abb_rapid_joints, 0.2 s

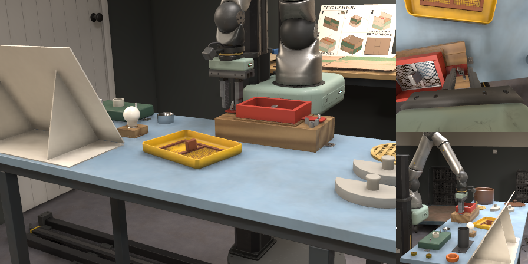R joints 85 18 -12 129 7 34 -8, 6 -380 79, 0 0 -100, -100 6 0, 28. Torso joints 480. Base. Camera 646 -1536 385, -52 81 -28, 84 53 -4
MoveAbsJ [84.6,18.0,-11.7,128.7,6.7,34.1,-7.8], vmax, fine, tool0;
g_MoveTo 28.5;
Set_torso [480.3];
Set_base [0.0,0.0,0.0];

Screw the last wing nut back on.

MoveAbsJ [84.3,17.6,-11.9,128.7,6.5,34.4,-7.2], vmax, fine, tool0;
